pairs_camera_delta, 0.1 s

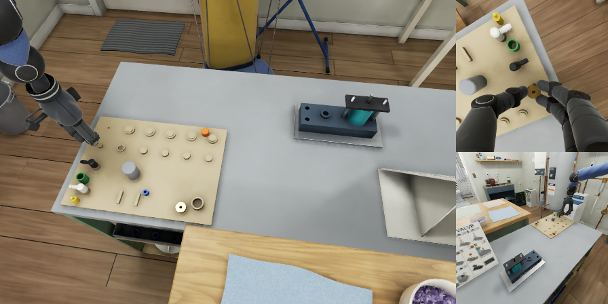R -392 -42 743, 3 49 87, -79 -52 32, 14, tips 0 -19 176, 15 18 178, -15 18 178. Base. Camera 704, -2 -48 -88

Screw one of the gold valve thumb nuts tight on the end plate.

position x=+37 y=-15 z=-19 rotation rx=+0.6 ry=+0.5 rz=+0.8 grip=-14 thumb thumb_x=+0 thumb_y=+12 thumb_z=-4 index index_x=+0 index_y=-10 index_z=-3 middle middle_x=+0 middle_y=-10 middle_z=-3 | base forward=+0 left=+0 turn_left=+0.0
